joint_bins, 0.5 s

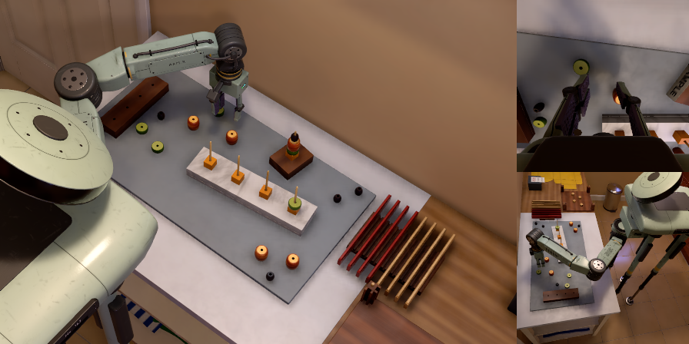R joints -57 99 82 96 -101 -97 -46, 743 75 76, -1 -1 -100, 11 -99 1, 45. Torso joints 591. Base. Camera -278 -679 1649, 48 30 -82, 60 -80 6

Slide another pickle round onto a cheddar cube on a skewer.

124 120 133 113 138 130 149 96 128 128 128 128
